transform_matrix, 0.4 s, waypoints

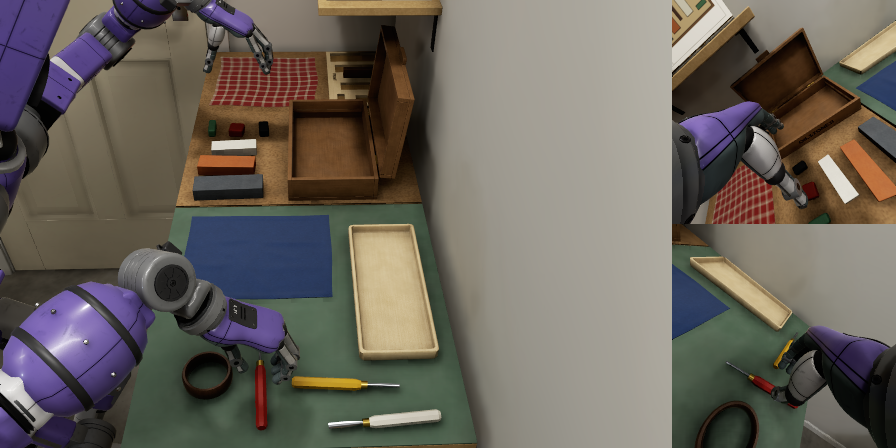R 515 -255 912, 0 0 -100, 100 8 0, 30, tips 15 24 125, 21 69 125, 4 69 125, -12 70 122. L 442 379 1032, 0 0 -100, -100 0 0, 96, tips 15 12 123, 21 -106 124, 4 -106 125, -13 -107 122. Base. Camera 593 -787 1634, 3 75 -66, 100 -3 2
right matrix: -0.085 0.996 0.001 0.515 0.996 0.085 0.004 -0.255 0.004 0.002 -1.000 0.912; gripper: 0.030; thumb: 0.015 0.024 0.125; index: 0.021 0.069 0.125; middle: 0.004 0.069 0.125; ring: -0.012 0.070 0.122
left matrix: 0.000 -1.000 0.000 0.442 -1.000 0.000 0.000 0.379 0.000 0.000 -1.000 1.032; gripper: 0.096; thumb: 0.015 0.012 0.123; index: 0.021 -0.106 0.124; middle: 0.004 -0.106 0.125; ring: -0.013 -0.107 0.122
base: 0.000 0.000 0.000

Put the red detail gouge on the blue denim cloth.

right matrix: -0.085 0.996 0.002 0.517 0.996 0.085 0.004 -0.264 0.004 0.002 -1.000 0.865; gripper: 0.036; thumb: 0.015 0.021 0.124; index: 0.021 0.072 0.125; middle: 0.004 0.072 0.125; ring: -0.012 0.073 0.122
